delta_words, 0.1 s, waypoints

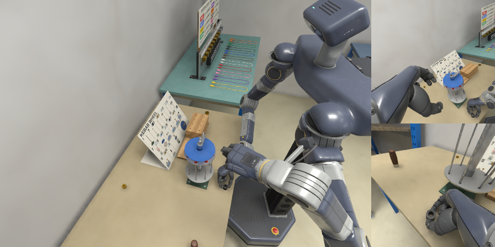R 182 1014 524, 4 87 -50, -100 0 -7, 11, tips 15 29 124, 15 67 125, 6 43 74, -10 40 66, -22 39 60. L 146 516 348, 2 91 42, 76 25 -59, 50, tips 14 -14 124, 24 -79 126, 6 -80 125, -10 -40 66, -21 -39 60. Base. Camera 1753, -3 71 71, 100 4 0

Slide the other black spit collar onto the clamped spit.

R right 1 up 1 close 11t501512496i502488497m500500498r500500498l501500498 L right 0 tipaway 0 close 1t500500500i500500500r500501499l501500499 B500500500
